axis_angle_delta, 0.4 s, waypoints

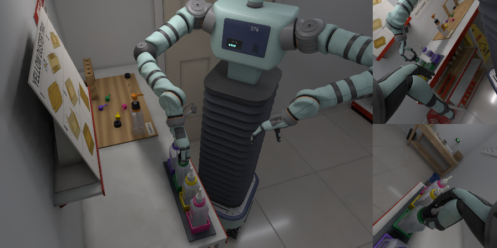R 546 -24 173, 0 0 -100, 73 68 0, 29, tips 12 19 104, 18 60 105, 3 60 105. L 337 211 182, 0 0 -100, -50 87 0, 81, tips 13 10 103, 18 -89 104, 3 -90 105. Base. Camera 1122 280 879, -68 -35 -65, -47 89 1

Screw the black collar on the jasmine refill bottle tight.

right position: 0.1 0.0 -0.1; rotation: 0.00 0.00 -1.00 42.7; gripper: 1.4; thumb: 0.1 0.4 -0.1; index: -0.1 -0.3 -0.1; middle: 0.0 -0.1 -0.1
left position: 0.0 0.0 0.0; rotation: 0.86 -0.51 -0.11 0.1
base: 0.0 0.0 0.0
